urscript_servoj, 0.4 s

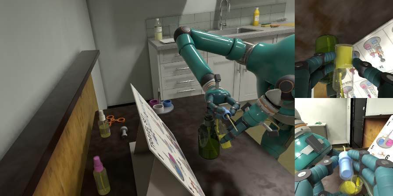R joints -39 143 58 130 -45 -36 -127, 501 1 189, 55 83 -9, 83 -55 4, 14, tips 0 -15 144, 12 14 145, -12 17 146. L joints 100 63 -56 127 -116 66 108, 513 15 107, 44 -50 -75, 89 38 26, 28, tips 0 23 144, 12 -22 146, -12 -22 146. Torso joints 315. Base. Camera 1008 403 527, -45 -80 -39, -84 53 -11
servoj([-0.6738, 2.4946, 1.0136, 2.2633, -0.7779, -0.6299, -2.2125]) # right
rq_move(227) # right
set_thumb([0.000, -0.015, 0.144]) # right
set_index([0.012, 0.014, 0.145]) # right
set_middle([-0.012, 0.017, 0.146]) # right
servoj([1.7445, 1.1005, -0.9774, 2.2184, -2.0164, 1.1509, 1.8831]) # left
rq_move(199) # left
set_thumb([0.000, 0.023, 0.144]) # left
set_index([0.012, -0.022, 0.146]) # left
set_middle([-0.012, -0.022, 0.146]) # left
set_torso([0.315])
set_base([0.000, 0.000, 0.0000])

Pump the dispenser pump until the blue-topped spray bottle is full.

servoj([-0.6054, 2.4692, 1.0131, 2.2781, -0.7211, -0.5837, -2.2037]) # right
rq_move(255) # right
set_thumb([0.000, 0.012, 0.129]) # right
set_index([0.012, -0.009, 0.134]) # right
set_middle([-0.012, -0.008, 0.135]) # right
rq_move(228) # left
set_thumb([0.000, -0.008, 0.129]) # left
set_index([0.012, 0.003, 0.136]) # left
set_middle([-0.012, 0.004, 0.136]) # left
